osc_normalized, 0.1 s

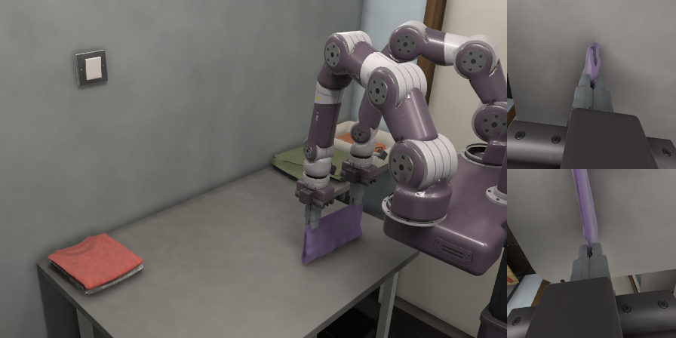R 372 -101 912, -1 0 -100, 100 -2 -1, 4. L 383 94 912, 1 0 -100, 100 -3 1, 5. Base. Camera -354 1119 1667, 62 -66 -43, -72 -69 2

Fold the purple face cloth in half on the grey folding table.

[0.027, 0.001, -0.027, 0.000, 0.000, 0.000, 1.00, 0.031, 0.000, -0.024, 0.000, 0.000, 0.000, 0.86, 0.000, 0.000, 0.000]
